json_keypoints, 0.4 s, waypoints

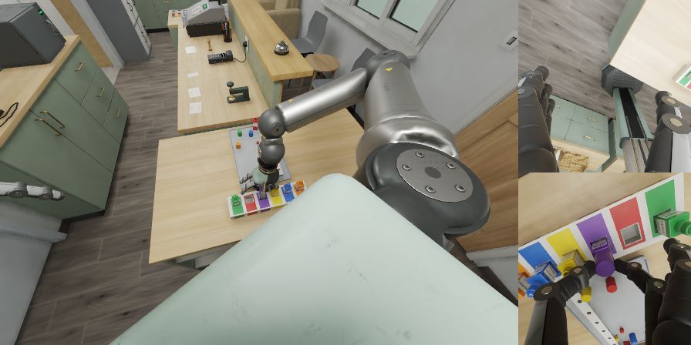R 352 -251 968, 5 7 -100, 66 74 9, 18, tips 0 -19 144, 23 77 145, 0 17 146, -23 87 142. L 491 269 1253, 0 0 -100, 0 -100 0, 126, tips 0 76 145, 23 -74 147, 0 -74 147, -23 -74 147. Base. Head -38 57. Camera 110 -43 1578, 43 -34 -84, -62 -79 0
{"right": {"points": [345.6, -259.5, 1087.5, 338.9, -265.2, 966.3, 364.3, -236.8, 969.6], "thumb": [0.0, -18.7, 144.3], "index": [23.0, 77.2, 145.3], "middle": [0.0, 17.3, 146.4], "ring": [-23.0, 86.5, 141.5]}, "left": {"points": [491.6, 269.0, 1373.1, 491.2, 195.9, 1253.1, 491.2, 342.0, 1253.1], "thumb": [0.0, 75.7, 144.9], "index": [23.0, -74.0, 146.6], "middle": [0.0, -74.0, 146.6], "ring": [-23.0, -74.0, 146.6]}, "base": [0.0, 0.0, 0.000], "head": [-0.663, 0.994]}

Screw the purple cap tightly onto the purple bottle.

{"right": {"points": [345.5, -259.4, 1089.5, 338.2, -265.7, 968.2, 365.0, -236.3, 971.6], "thumb": [0.0, -19.7, 144.3], "index": [23.0, 78.2, 145.3], "middle": [0.0, 18.3, 146.5], "ring": [-23.0, 86.4, 141.6]}, "left": {"points": [491.1, 268.7, 1373.3, 490.9, 195.7, 1253.3, 490.9, 341.8, 1253.3]}, "base": [-0.2, 0.2, 0.001]}
